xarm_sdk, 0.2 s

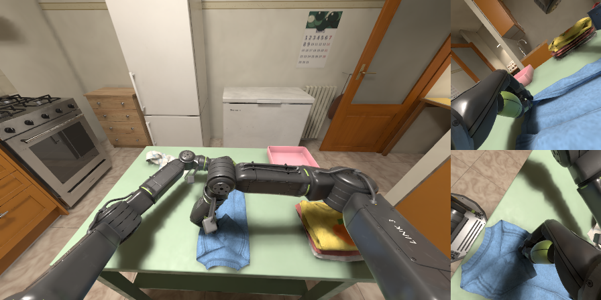R 347 45 837, -3 -36 -93, 11 93 -36, 0, tips 14 50 122, 22 47 125, 4 49 125, -13 47 122, -28 49 109. L 571 -32 829, 2 -61 -79, -4 79 -61, 0, tips 15 -40 124, 22 -51 126, 4 -45 125, -12 -47 121, -28 -49 109. Base. Camera 111 3 1310, 81 2 -58, 2 -100 0
right.set_servo_cartesian([347.1, 45.4, 836.5, -158.7, 0.3, 173.6])
right.set_gripper_position(0)
right.move_thumb(14.5, 49.8, 122.2)
right.move_index(21.9, 47.0, 124.5)
right.move_middle(3.7, 49.2, 125.4)
right.move_ring(-12.5, 46.9, 122.0)
right.move_little(-27.8, 48.9, 109.1)
left.set_servo_cartesian([571.3, -31.5, 828.8, -142.2, -0.4, -177.7])
left.set_gripper_position(0)
left.move_thumb(15.0, -40.3, 123.7)
left.move_index(21.6, -50.8, 125.8)
left.move_middle(3.5, -45.4, 124.9)
left.move_ring(-12.2, -47.3, 121.4)
left.move_little(-28.0, -49.0, 108.8)
base.move(0.0, 0.0, 0.0)

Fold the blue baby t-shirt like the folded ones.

right.set_servo_cartesian([348.1, 44.9, 836.6, -158.7, 0.3, 173.6])
right.move_thumb(20.5, 83.2, 100.5)
right.move_index(18.3, 25.8, 112.5)
right.move_middle(4.9, 36.4, 118.1)
right.move_ring(-12.5, 47.6, 122.0)
right.move_little(-27.7, 48.8, 109.1)
left.move_thumb(20.6, -78.6, 101.1)
left.move_index(18.3, -27.1, 113.3)
left.move_middle(5.0, -35.1, 118.0)
left.move_ring(-12.2, -47.2, 121.4)
left.move_little(-27.8, -49.8, 108.7)
base.move(-0.1, 0.1, 0.0)
